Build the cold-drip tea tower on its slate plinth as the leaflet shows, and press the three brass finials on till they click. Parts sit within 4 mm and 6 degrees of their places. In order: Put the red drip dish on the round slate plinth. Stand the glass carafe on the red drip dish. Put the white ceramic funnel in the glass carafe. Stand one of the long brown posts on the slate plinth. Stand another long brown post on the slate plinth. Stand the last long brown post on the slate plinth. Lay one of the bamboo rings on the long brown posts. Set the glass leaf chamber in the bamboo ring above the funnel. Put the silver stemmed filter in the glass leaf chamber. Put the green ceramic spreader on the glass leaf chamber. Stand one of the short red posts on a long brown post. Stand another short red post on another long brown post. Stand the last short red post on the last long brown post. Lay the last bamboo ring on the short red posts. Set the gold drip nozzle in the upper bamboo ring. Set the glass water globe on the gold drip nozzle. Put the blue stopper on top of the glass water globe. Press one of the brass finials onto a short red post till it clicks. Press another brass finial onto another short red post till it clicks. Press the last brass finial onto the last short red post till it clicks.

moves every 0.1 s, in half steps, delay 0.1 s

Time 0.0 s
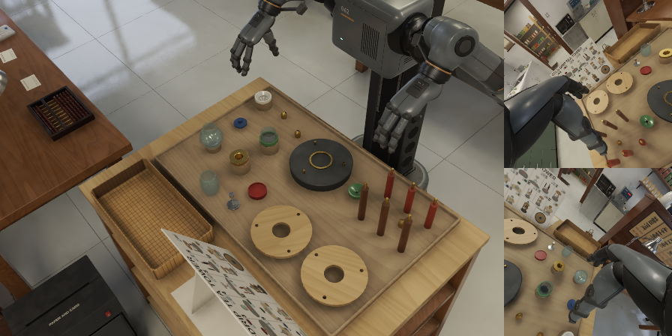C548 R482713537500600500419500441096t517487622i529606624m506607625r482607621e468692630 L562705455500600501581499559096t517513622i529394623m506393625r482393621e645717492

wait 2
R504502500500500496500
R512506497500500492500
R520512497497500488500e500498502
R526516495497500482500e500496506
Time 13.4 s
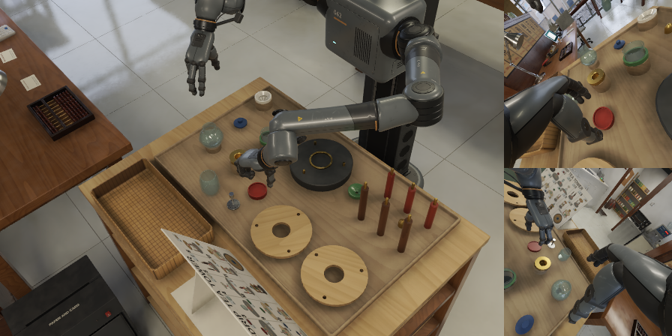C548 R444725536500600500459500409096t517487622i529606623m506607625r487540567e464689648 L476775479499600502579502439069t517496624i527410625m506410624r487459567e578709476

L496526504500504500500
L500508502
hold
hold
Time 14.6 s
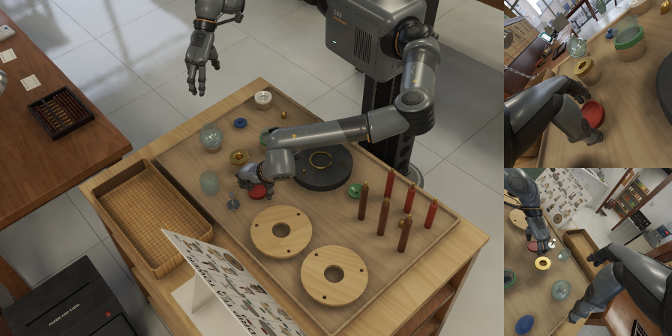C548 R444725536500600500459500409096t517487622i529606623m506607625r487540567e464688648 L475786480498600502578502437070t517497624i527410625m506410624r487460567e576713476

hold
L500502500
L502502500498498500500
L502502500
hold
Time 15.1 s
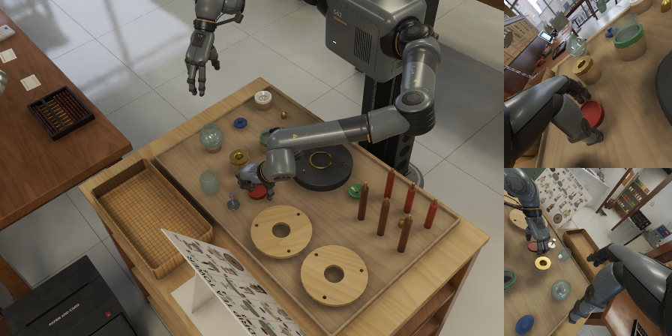C548 R444725536500600500459500409096t517487622i529606623m506607625r487540567e464688648 L475786480498600501579502438070t517497624i527410625m506410624r487460567e577713476

L500500500
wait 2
Lt500497500i500503500m500503500
Lt500495500i500505500m500505500
Lt500495500m500505500
Lt500495500i500505500m500505500
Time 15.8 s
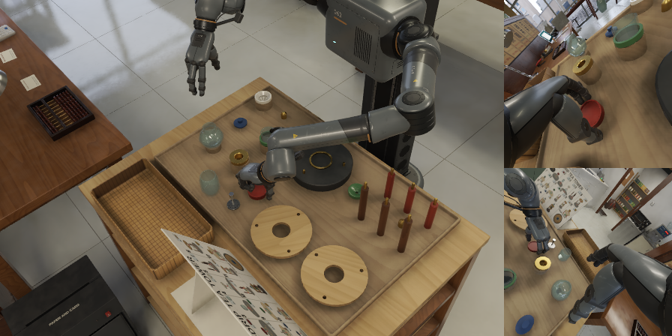C548 R444725536500600500459500409096t517487622i529606623m506607625r487540567e464688648 L475786480498600501579502438063t517494624i527414625m506414624r487460567e577713476

Lt500495500i500505500m500505500
Li500505500m500505500
Lt500496500i500505500m500505500
Lt500501500i500505500m500505500
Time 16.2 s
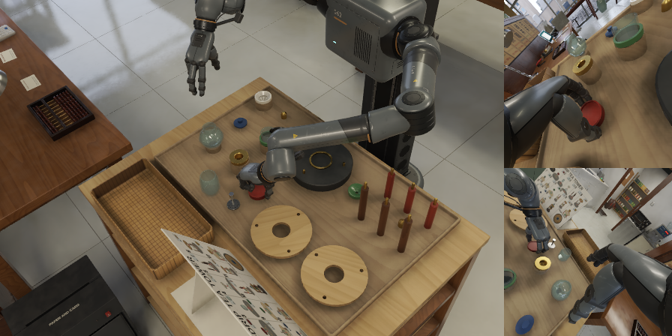C548 R444725536500600500459500409096t517487622i529606623m506607625r487540567e464688648 L475786480498600501579502438054t517489624i527419625m506419624r487460567e577713476

Lt500497500i500501500m500501500
Lt500489499i500503499m500503499r500500497
Lt501480498i500506499m500505498
Lt501480497i499508499m500508498r500500497
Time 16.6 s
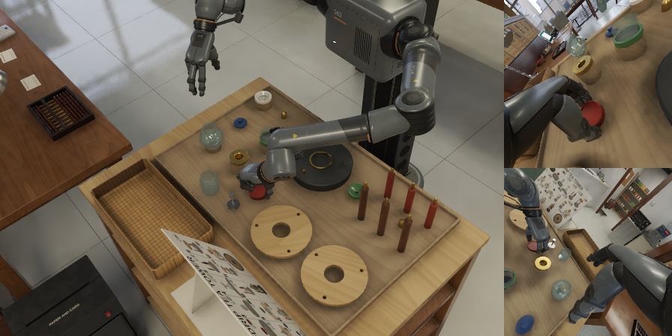C548 R444725536500600500459500409096t517487622i529606623m506607625r487540567e464688648 L475786480498600501579502438052t517488623i527420624m506420624r487460566e577713476

L500498500t502481497i499510499m500510498r500500497
L504488502i499511499r500500497
L510476504r500500497
L527466511r500500497
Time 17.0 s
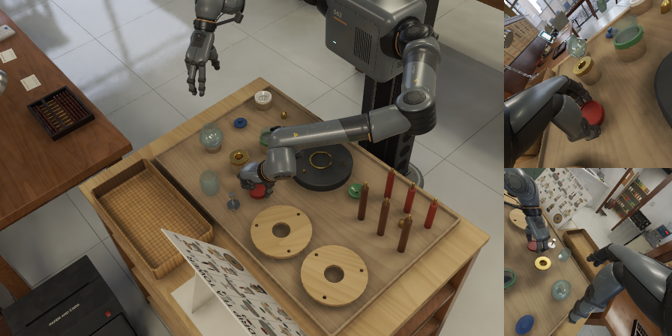C548 R444725536500600500459500409096t517487622i529606623m506607625r487540567e464688648 L476784480498600501579502438050t517487623i527421624m506421624r487460561e578712475

L547460520500502500500
L567454527500506500500i499510499r500499497
L582450534500512498500e576460500
L588454542500516498500
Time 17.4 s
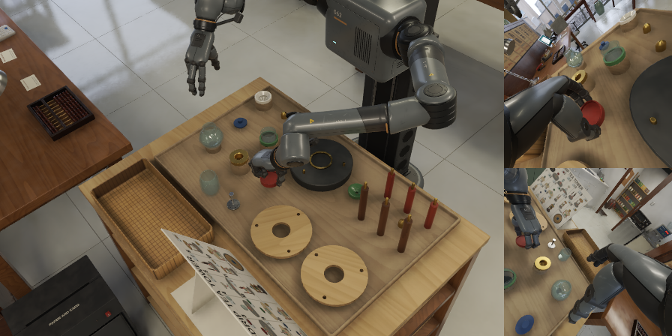C548 R444725536500600500459500409096t517487622i529606623m506607625r487540567e464688648 L487776484498600501577502436050t517487623i526421624m506421624r487459559e588707474

L588460546502520498500t501481498r500499499
L592472546502520498500
L594488544502520498500
L592510540500520498500
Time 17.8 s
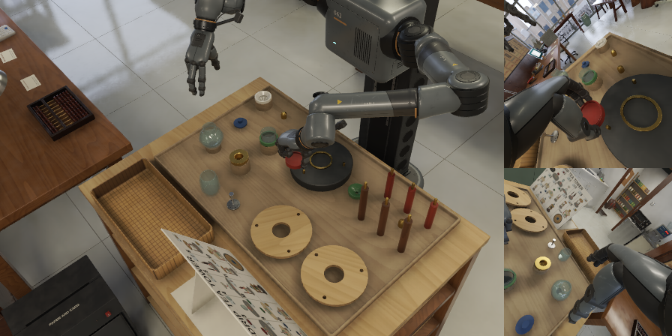C548 R444725536500600500459500409096t517487622i529606623m506607625r487540567e464689648 L506768494498600501567502426050t516487624i526421625m506421624r487458557e605701476

L584526532500518500500
L563532521
L541530512502504498500
L520518505
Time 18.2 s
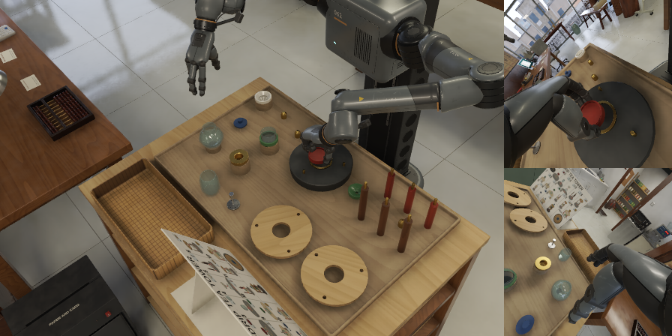C548 R444724536500600500459500409096t517487622i529606623m506607625r487540567e464689648 L522773500498600501560502420050t516487624i526421625m506421624r487458557e618699480

L506506502
hold
hold
hold
L498504502500500496500
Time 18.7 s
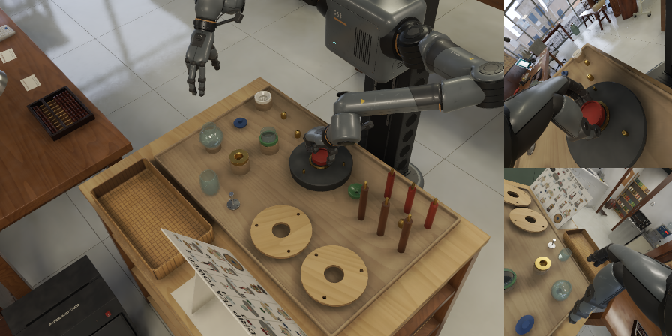C548 R444725536500600500459500409096t517487622i529606623m506607625r487540567e464689648 L524774501499600501559502419050t516487624i526421625m506421624r487458557e620699481

L496510504500500494500
hold
Lt503480497r500499499
hold
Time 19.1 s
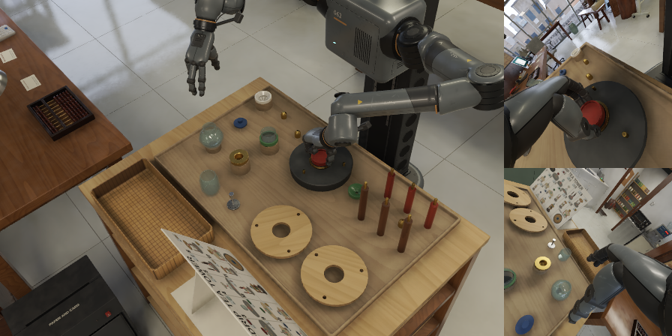C548 R444725536500600500459500409096t517487622i529606623m506607625r487540567e464689648 L523776501502600501559500419050t516487624i526421625m506421624r487458557e618700480

hold
hold
hold
hold
L500504500
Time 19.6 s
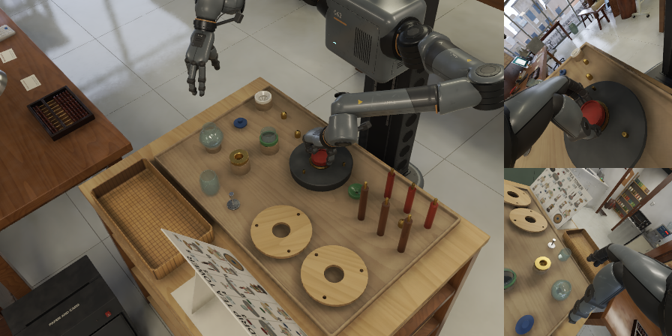C548 R444725536500600500459500409096t517487622i529606623m506607625r487540567e464689648 L523776501502600501559500419050t517487624i526421625m506421624r486457556e618700480

L500508500
L500508500
hold
L500500500
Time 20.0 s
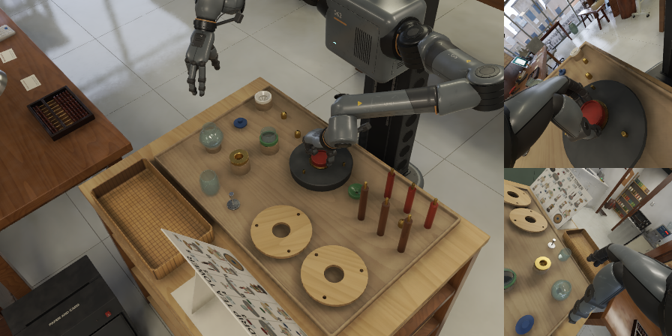C548 R444725536500600500459500409096t517487622i529606623m506607625r487540567e464689648 L523777501502600501559500419050t518487624i526421625m506421624r486457556e618700480

Le496492500
hold
Lt501481497m500509499
hold
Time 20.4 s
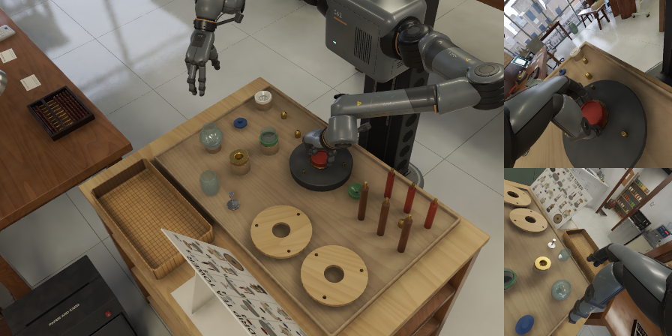C548 R444725536500600500459500409096t517487622i529606623m506607625r487540567e464688648 L523777501502600501559500419050t518487624i526421625m506421624r486457556e617699480

hold
Rt500505502i499495501m500494500 Lt500490499i500505500m500504499
Rt500511502i499489501m500489500 Lt501500500i500500501m500500499
Rt500511502i499489501m500488500 Lt500501500i500499500m500499500
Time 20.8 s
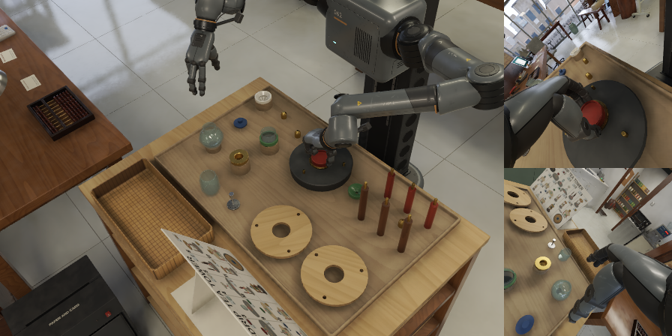C548 R444725536500600500459500409096t517489623i529603624m506604625r487540567e464689648 L523777501502600501559500419050t517488624i527421625m506421624r486457556e617699480

Rt500510500i499490500m500489500 Lt500501500i500498500m500498500
Rt500503500i500495500m500495500 Lt500501500i500498499m500498500
Rt500502500i500496500m500496500 Lt500502500i500497500m500497500
Rt500504500m500498500 Lt500508500i501492500m500490500r500502504
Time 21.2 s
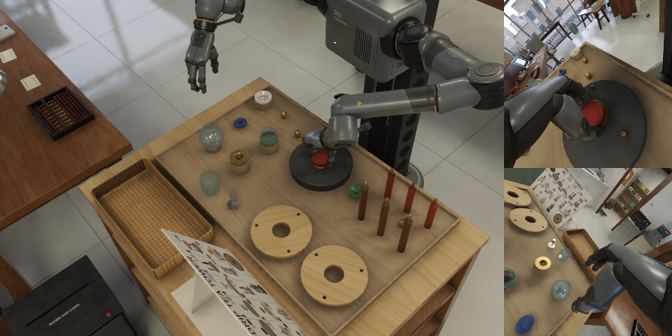C548 R444725536500600500459500409075t517500624i528591625m506592625r487540567e464689648 L523777501502600501559500419055t517490624i527418625m506419624r486457556e617699480

Rt500517500i499493500m500492499r500500498 Li501492500m500488500r500503506
Rt500502500i500499500m500499500r500499500 Lt500505500r500502507
Ri500501500r500500501 Lm500498501r500501506
R500502496r500500501 L500486500r500500504
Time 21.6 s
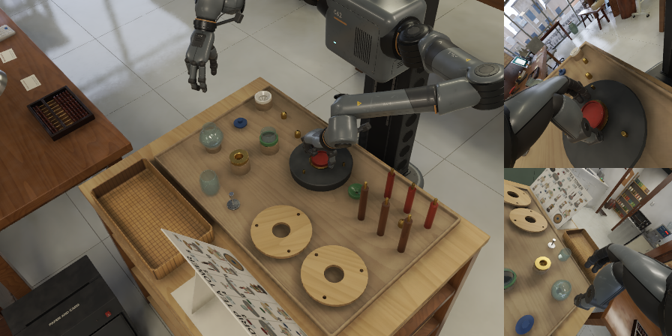C548 R444725536500600500459500409062t517508624i527587625m506588624r487540566e464689648 L523777501502600501559500419071t517497624i527410625m506408624r487460563e617699480

R499506488 L500464498m500502500r500500503
R499514476i500501500 L505440488
R496528458 L513424473
R495542442 L520422455
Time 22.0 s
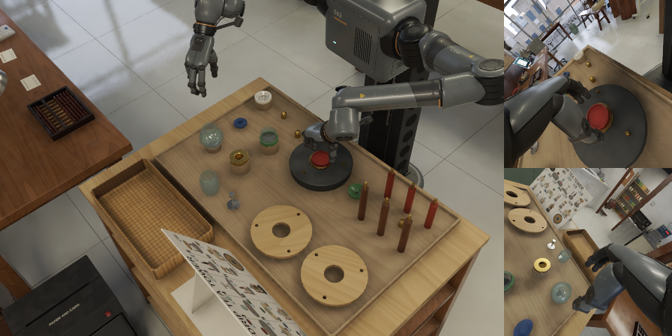C548 R443728531500600500459500409070t517503624i527590625m506590625r487540567e463690643 L524765498501600501559500419071t517497624i528410625m506410624r487460566e621696482

R495554430 L525430441t499500500
R492558424498500500500 L533436432500500500500
R492560424 L539440430
R492558424498500502500 L543444428
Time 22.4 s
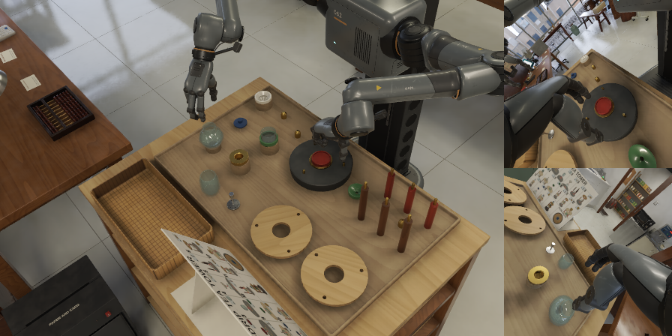C548 R442738517500600500459500409070t517503624i528590625m506590625r487540567e461693632 L530752486501600501559500420071t517497624i528410625m506410624r487460566e625694485

R492556424e505526426 L545452426
R492556422e510528423 L546462422500500500500
R494554420e516532423 L544474416
R496556424496500500500e519536425 L540484414
